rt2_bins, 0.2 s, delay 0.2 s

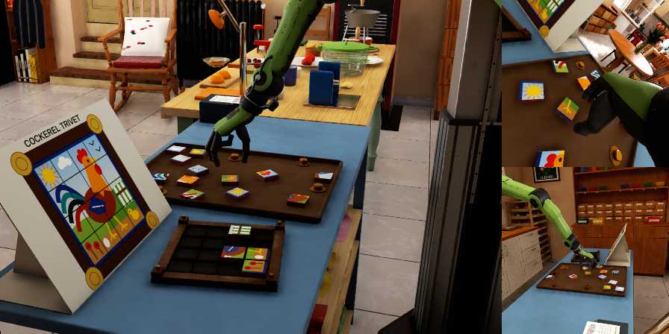R 32 -699 64, -3 3 -100, 25 -97 -4, 55, tips 15 12 125, 23 82 126, 6 82 125, -10 40 66. Base. Camera 1437 -538 605, -93 -7 -37, -8 100 1

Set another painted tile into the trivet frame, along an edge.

0 123 128 128 128 126 128 108 128 128 128 128 128 128 128 128 128 128 128 128 128 128 128
